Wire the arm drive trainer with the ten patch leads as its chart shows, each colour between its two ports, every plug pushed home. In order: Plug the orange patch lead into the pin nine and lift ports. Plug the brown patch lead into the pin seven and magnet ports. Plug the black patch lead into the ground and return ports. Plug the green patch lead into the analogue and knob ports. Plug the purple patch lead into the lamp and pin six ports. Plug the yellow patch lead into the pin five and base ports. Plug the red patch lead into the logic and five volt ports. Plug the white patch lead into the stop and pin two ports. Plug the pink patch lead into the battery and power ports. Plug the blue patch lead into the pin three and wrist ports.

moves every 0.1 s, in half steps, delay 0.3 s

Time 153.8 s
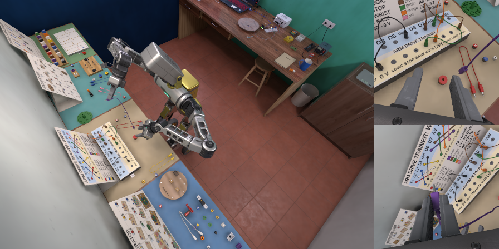C562 R408695387458571443495561579011e403686478 L437758368427567510514500599040e541721330

L481562535495568497500
L480560537495564497500
L471542546496544498500
L464522551498524499500e426498506
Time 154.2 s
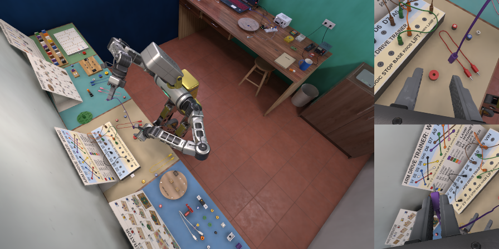C562 R409695387458571443495561579011e403686478 L432772375442571540558502581040e529727327

L466508546497512501500e437490509
L474504534497506501500
L487502518
L496502505500500500500
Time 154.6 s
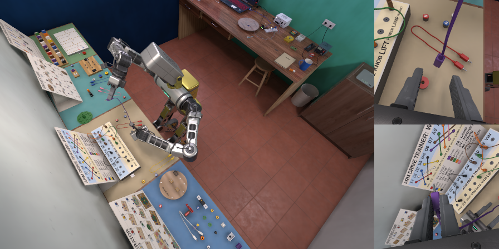C562 R408695387458571443496561579011e403686477 L426779385456573553579502562040e514729328

hold
hold
L500498500500500500460
hold
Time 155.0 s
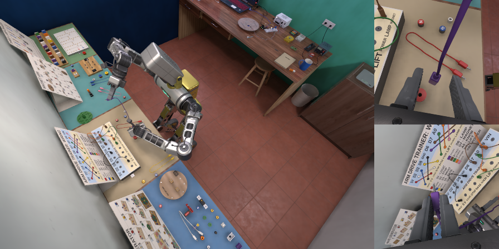C562 R409695387458571443495561579011e403686477 L423780388457573553580503560040e511728328

hold
hold
hold
hold
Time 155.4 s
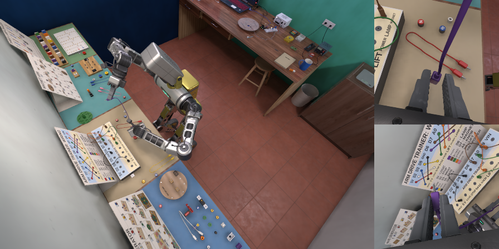C562 R409695387458571443495561579011e403686477 L423780388457573553580503560011e511728328

R496506503497502496500
R470538516487516480500e473520531
R443574530476532466500e454546558
R428594538471542459500e448564570
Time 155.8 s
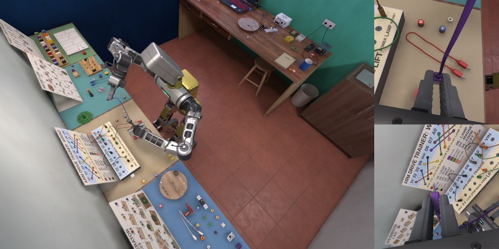C562 R408696387458571443496562579011e402686478 L423780388457573553580503560011e511728328

R430598539472542457500e452570570 L495500497500496500500
R430594539473542455500e461572570 L469496476499478497500
R430594539473542455500e470572570 L442494456498460495500
R428596538473542455500 L427492444498450495500
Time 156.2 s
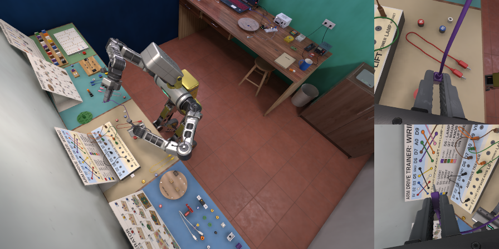C562 R397711393461570440529571564011e395695488 L423780388457573553580503561011e511728328

R430596539473542455500 L426490441497448496500
R431596537474542454500 L428490442497446496500
R434596530474542454500 L428490442498446499500
R453596506475542452500 L428488442499446502500
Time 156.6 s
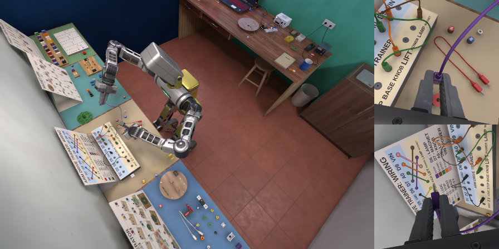C562 R382731401466570437567565535011e388710502 L411778379446575538559501581011e507723330

R476598477475542450500e492536498 L429490441501448503500
R501596447475542450500e484526465 L431500441500448504500e447474536
R518594431476540453500e479528443 L435514446502450505500e444486537
R523600431480534459500 L444530455501458507500
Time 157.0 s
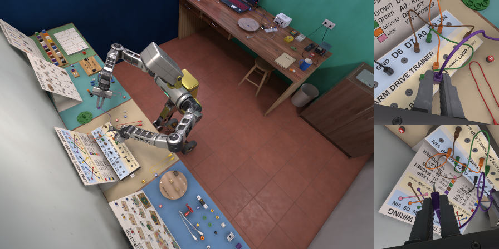C562 R370754404471569433593535495011e386726512 L394776365436576512520501598011e495714337

R519608443485528468500 L456548463502468505500
R515616465491516482500 L473568478501480503500
R508612484495508491500 L489578490499490502500
R504572495 L497554496
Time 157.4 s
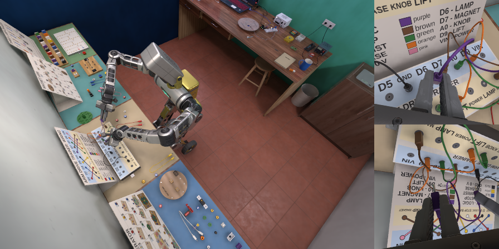C562 R373773392474567431595506470011e383731503 L383780356432573494491501600011e487713342

R501526498 L500520500500498500500
hold
R500498500
R500500500 L500502500
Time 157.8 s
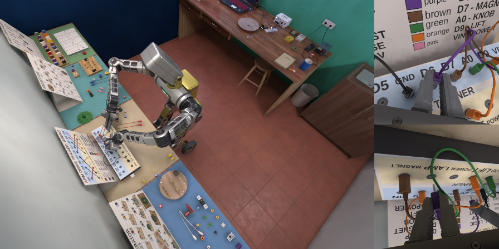C562 R374792388474567430593499464011e382742497 L380792354432572489484500599011e481721344

R498506499499500502500 L502508501
R496512498e500500496 L502516501
R496514498499498502500 L503518499
R498514499 L501516498
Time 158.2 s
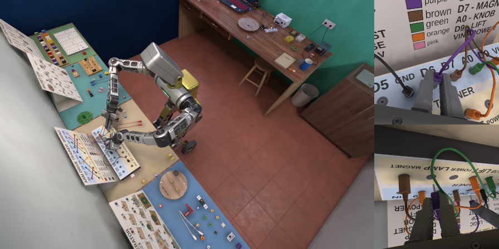C562 R374792388474567430593500464011e382743497 L380793354432572489484500599011e480722344

R500514500500500500500 L500512500
R501510498 L497508501
R500506500 L500508500
R501510503 L502510501
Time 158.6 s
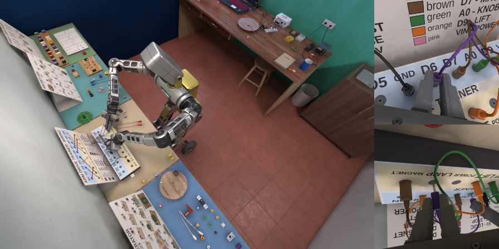C562 R374795388474566430594500465011e382743497 L381796354432572489484500599011e480723344

R501514503 L502514501
R500516500 L500516500
hold
R498510499
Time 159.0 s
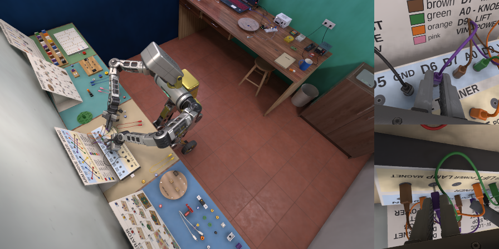C562 R374796388473566429594500465011e382744497 L381797354432572488484501599011e480724343

hold
hold
R498506499503500499500 L499516497500500500500
L499522497501500503500
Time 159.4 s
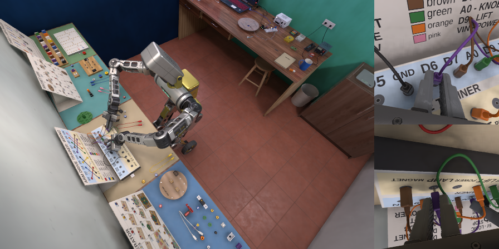C562 R374797388473566430594500465011e382745497 L381798354432572489484500599011e480725343

R498506499503500499500 L498528499500500504500e496518500
R498508499 L495530502500500504500e496522500
R501514498500500500500 L495530497501500498500e492520503
R501520498497500501500 L497526496502500492500e494512504
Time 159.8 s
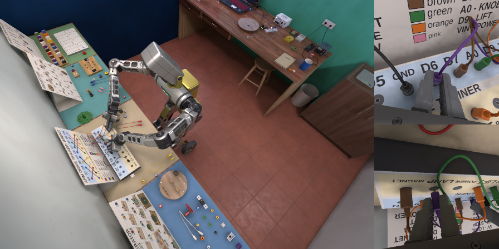C562 R374797388473566430594501465011e382744497 L381798354429570489484500599011e480726343

R497524496496500500500 L496526498501500489500e487508509
R495526497496500500500 L496524503501500489500e489508508
R495528496501500498500 L499514502501500494500
R498528495509500495500 L502504501501500498500
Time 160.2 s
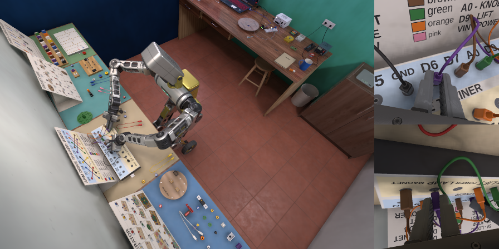C562 R374797388472564428594501465011e382746497 L380799354431571489484500599011e480727343

R497520496512500495500 L502502501
R495518497511500496500
R496510500505502498500
R499500502503502499500
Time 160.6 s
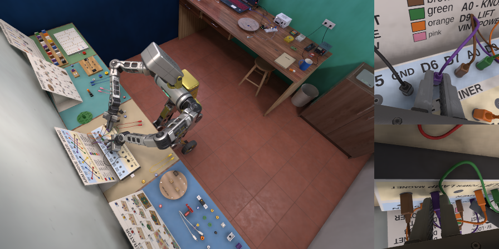C562 R374799388473565429594501465011e382747497 L380799354431572488484501599011e480727343

R499498502500502500500
hold
hold
R499498502500500500513 L503502499500500500517
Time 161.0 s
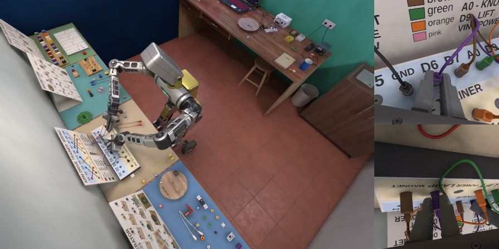C562 R374799388474567430594500465011e382745496 L380799354432572489484500599011e480727343

hold
hold
L502502501501500498500
hold
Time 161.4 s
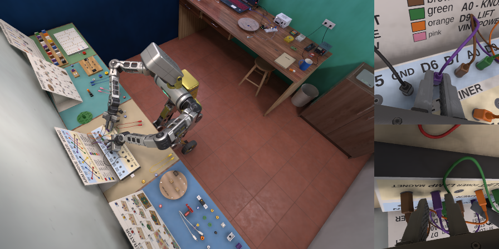C562 R374798388473566430593500464024e382746497 L380799354431572489484500599011e480727343

hold
hold
hold
hold
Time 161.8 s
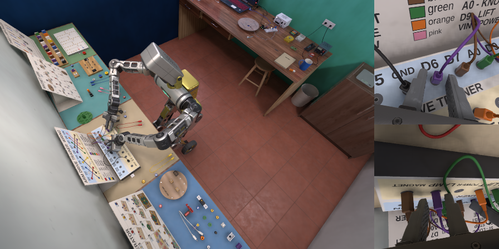C562 R374798388473566430593500464024e382745497 L381799354432572489484500599028e480727343

hold
R504496506 L506496501
R516472539e505478540 L540472509
R530446575501498503500 L580446519
R541440585504488511500 L603440535
R543448572508478520500 L605450549499504497500e573456474
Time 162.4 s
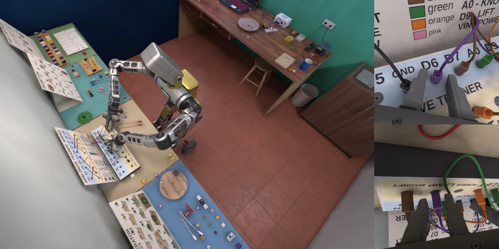C562 R375796391473566430594500465024e382744500 L384797355432572489484500599028e483725341

R534462544513464533500 L590440549493520488500e556426499
R526470519516454541500 L570422539485536477500e548404517
R520478505515454543500 L548418521481544471500e540414524
R515482501514456540500 L530424506481548471500e530448517
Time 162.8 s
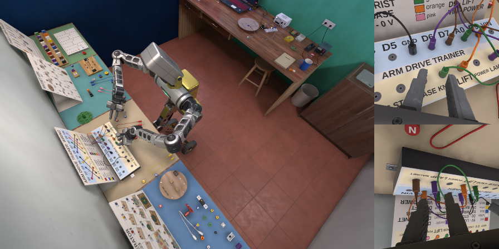C562 R383785406474566429597516479024e387738515 L405785364433574491490503599028e498714336

R515482501516456541500 L535436497484554470500e531492495
R515478501516454546500 L555448492485560471500e539516479
R518478500515450547500 L580466482488566470500
R518478500514448549500 L597480474490568471500
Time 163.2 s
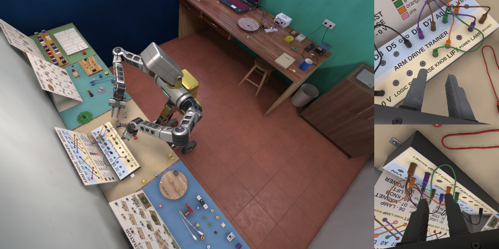C562 R386781407477566429590542510024e387735517 L412770366446584499520515597028e504702339

R516478499514448549500 L606494470491570473500
R516478499514448549500 L614500467494570475500
R518478500514448549500 L619502467499570475500
R518478500512448548500 L620502465503570477500e563524491
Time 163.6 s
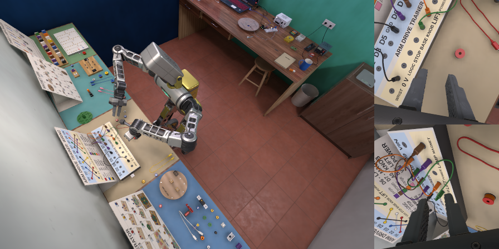C562 R390776407481567428556568548024e388730517 L432763361470594513570513570028e518708333

R518478500511448550500 L620504465506572478500
R518478500511448550500e504476500 L617502466510572480500
R515478501511450550500e506476501 L610510467514570480500e546520498
R515476501509450549500e505480503 L600520469518568482500e534520499
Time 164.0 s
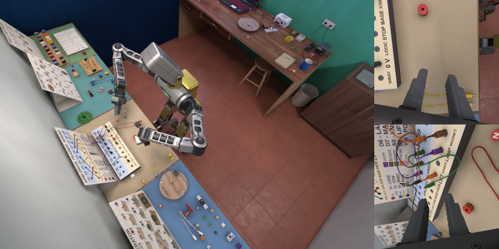C562 R394771407484567427507574567024e388726517 L457763354495597523597499526028e532714331

R517478502509448549500 L585536477523568485500e518528495
R518478500508448551500 L569554483528568485500e497530492
R516478499508448551500 L549572486529566485500e478530489
R516478499507448550500 L532588494533564487500e461530488
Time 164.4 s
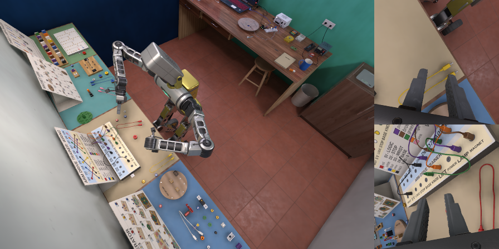C562 R398766407487567427456562565024e389722518 L478767348520593532596488475028e539719330

R516478499507448550500 L521600499537564489500
R518478500507448550500 L512606499538562490500
R517478502507448550500 L507584499529548492500
R517478502505448549500 L503542499514524498500
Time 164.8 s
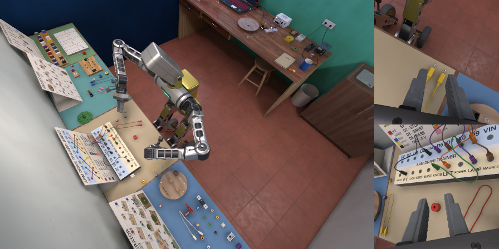C562 R401761407490567426417535543024e390719518 L486785346545581538572492431028e532726328

R513482502503460539500
R506490501502480519500 L500500500499500502500
R501498498502494505500
hold
